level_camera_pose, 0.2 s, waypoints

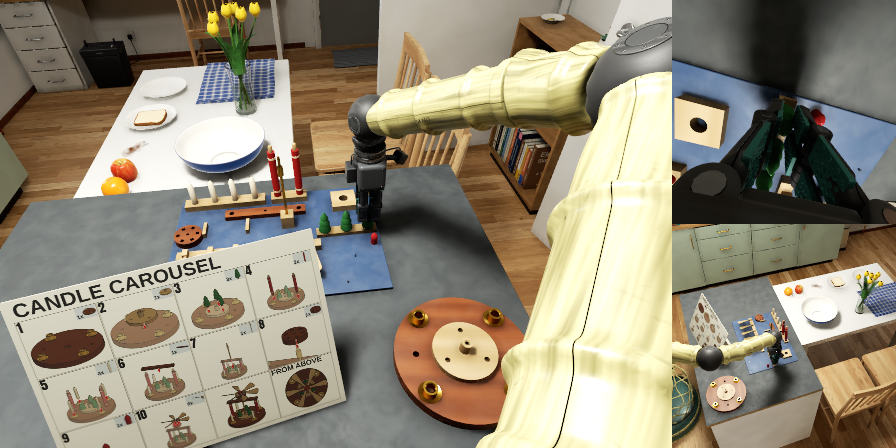R 50 631 710, -1 100 -1, 10 -1 -99, 14. Base. Camera 698, -2 69 73, 100 4 0
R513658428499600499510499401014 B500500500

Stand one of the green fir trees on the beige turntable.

R513651426500600499510499401010
